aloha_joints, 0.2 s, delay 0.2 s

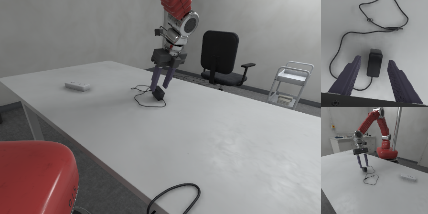R joints -48 41 88 29 47 89, 387 558 63, -18 32 -93, 87 50 0, 56. Camera 287 -115 311, 14 88 -45, 99 -13 6
[-0.846, 0.720, 1.541, 0.500, 0.817, 1.558, 0.43]

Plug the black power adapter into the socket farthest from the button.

[-0.860, 0.772, 1.526, 0.527, 0.786, 1.541, 0.35]
